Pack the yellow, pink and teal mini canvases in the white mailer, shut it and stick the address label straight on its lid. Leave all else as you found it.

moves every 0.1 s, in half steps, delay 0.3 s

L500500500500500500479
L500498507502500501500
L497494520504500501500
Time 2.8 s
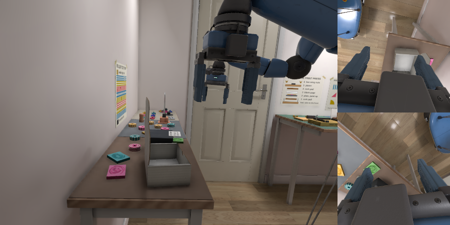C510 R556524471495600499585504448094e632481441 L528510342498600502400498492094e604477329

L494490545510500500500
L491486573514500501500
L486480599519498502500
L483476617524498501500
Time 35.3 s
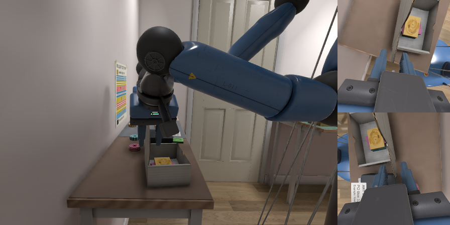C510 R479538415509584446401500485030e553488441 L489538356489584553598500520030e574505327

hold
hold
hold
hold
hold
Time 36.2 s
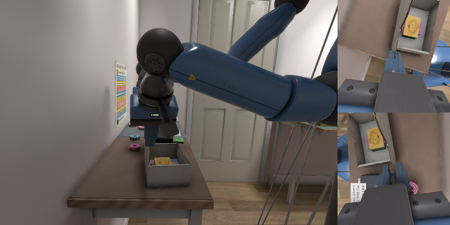C510 R479538415509584446401500485008e553488441 L489538356489584553598500520001e574505327

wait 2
R503498500500508500500 L501500498500494500500
R507498500500516500500 L503500500500488500500
R514500498500530500500 L507500500500478500500
R520500497500544500500 L510500500500466500500
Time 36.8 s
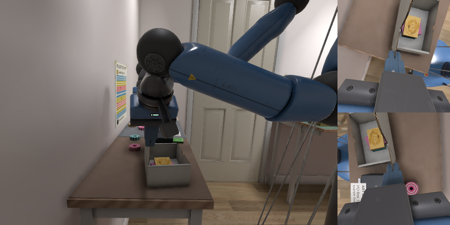C510 R479538415508584446401500485001e553488441 L489538356489584553598499521001e574505327

R526500495500556500500 L512498501500456500500
R529500492500566500500 L510500503500448500500
R530500487500570500500 L511500506500444500500
R529500484500570500500 L511500506500444500500
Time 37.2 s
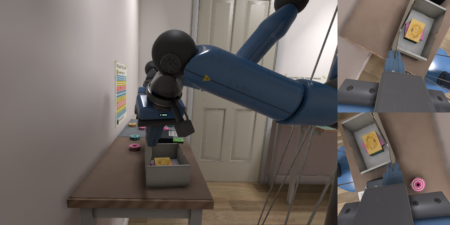C510 R482538415494584446401500512001e563495440 L491538356479584550592499540001e580507328

R526500482500570500500 L508500509500444500500
R523500480501570498500 L506500509500446500500
R521502478501570498500 L504500511500446500500
R520502477500570500500 L503500512500446500500
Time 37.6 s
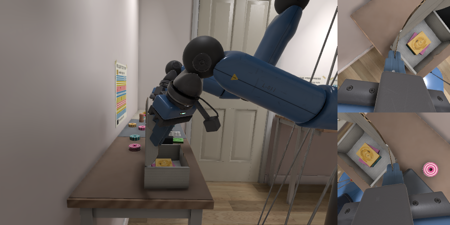C510 R488538413470584455417500555001e583506437 L493538357462584539571500570001e592510329

R518504476499570502500 L503500512500446503500
R518504476498566506500 L506502512501448508500
R524510478498556516500 L512508511502456517500
R526514482498546526500 L517512508504464528500
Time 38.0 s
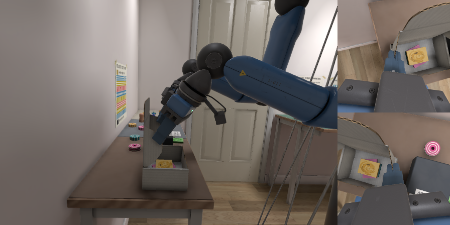C510 R493538407449584480463500593001e597509434 L494538360448584517531500595001e599510330

R528518489497530535500 L524516505504478535500
R528522496496516539500 L524520501503488540500
R526526499499506542500 L526524499502494544500
R523526502500502540500 L523524500501498543500
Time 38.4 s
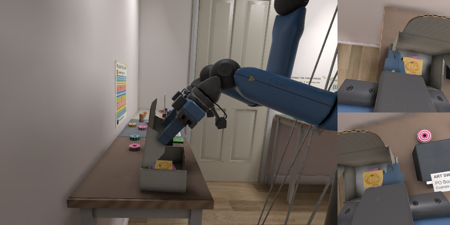C510 R497540403432573502503500600001e607510433 L497540362433574500500500600001e606511329

R518524503501500533500 L516520499499500534500
R512522501499500524500 L511518498500500527500
R509518502500500520500 L508516499500500523500
R509518502500500520500 L508514499500500520500
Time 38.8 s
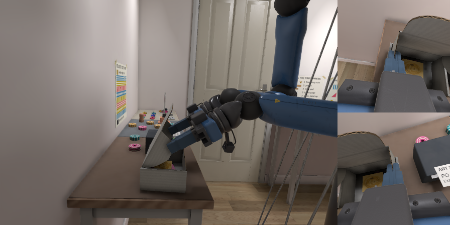C510 R503544402413549505507502600001e621510441 L502545362413550499497498600001e619510321

R507516500500500517500 L507512498500500520500
R506516502500502517500 L506514499500500517500
R506516502500502517500 L504512501500498517500
R506516502500500517500 L506512499500498517500
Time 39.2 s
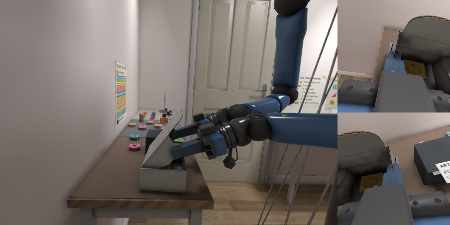C510 R505547402406535505506503600001e624510443 L504548362406535499498497600001e622509317

R503514502499500514500 L504512498501500516500
R503512502500502510500 L503510500502500511523
R502506501499502504500 L502504501501500506500
hold
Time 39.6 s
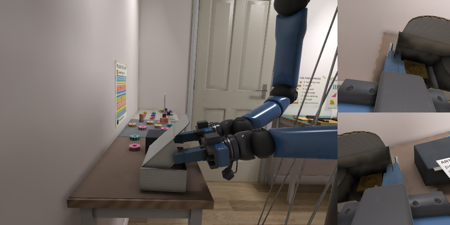C510 R506551402402519504505503600001e624510444 L505551362402520499498496600001e621509317

L500500500
hold
hold
hold
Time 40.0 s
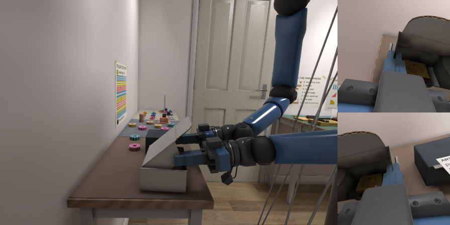C510 R506552402401515505505504600001e623510443 L506552362401515499498496600010e620509317

hold
L507500500494500495500
L516500499484502491500
L529500494473508482500
L538500489464512475500
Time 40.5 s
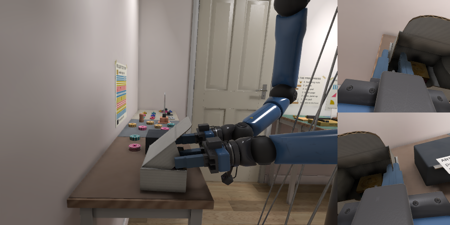C510 R506552402401515505505504600001e623510443 L506552362401516499498496600024e621509317

L533498482464512475500
L521496478467510481500
L515496476469512482500
L512496474470512480508
